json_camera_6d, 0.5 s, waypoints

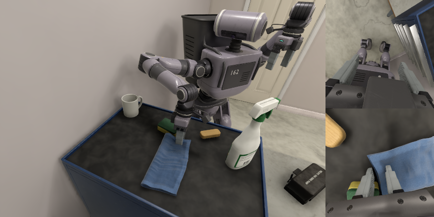R 73 128 674, -7 88 47, -33 43 -84, 29. L 518 -196 727, -3 82 58, -91 22 -36, 94. Camera 1467, 3 -82 -58
{"right": {"position": [0.073, 0.128, 0.674], "rotation": [0.940, 0.216, -0.265, -0.335, 0.428, -0.839], "gripper": 0.029}, "left": {"position": [0.518, -0.196, 0.727], "rotation": [0.423, 0.534, -0.732, -0.905, 0.220, -0.363], "gripper": 0.094}}

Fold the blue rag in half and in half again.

{"right": {"position": [0.073, 0.130, 0.675], "rotation": [0.940, 0.214, -0.266, -0.335, 0.432, -0.837], "gripper": 0.018}, "left": {"position": [0.518, -0.196, 0.727], "rotation": [0.423, 0.534, -0.732, -0.905, 0.221, -0.363], "gripper": 0.094}}
